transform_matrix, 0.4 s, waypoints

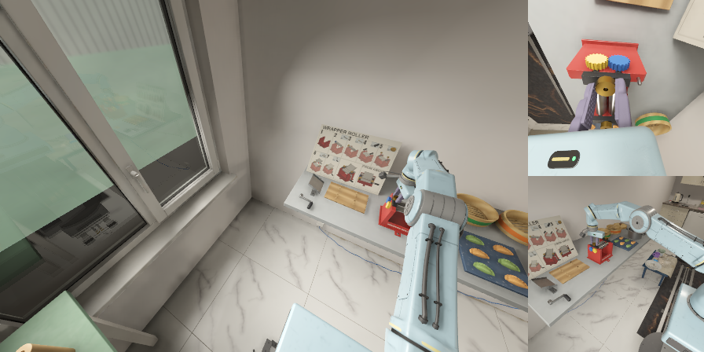R 773 -34 146, 0 0 -100, 96 29 0, 27. Base. Camera 12 226 749, 64 37 -67, 50 -87 0
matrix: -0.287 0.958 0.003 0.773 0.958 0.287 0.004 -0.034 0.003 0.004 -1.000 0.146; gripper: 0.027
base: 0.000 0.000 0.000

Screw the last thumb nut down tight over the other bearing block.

matrix: 0.535 0.845 0.002 0.772 0.845 -0.535 0.004 -0.044 0.005 0.000 -1.000 0.146; gripper: 0.022
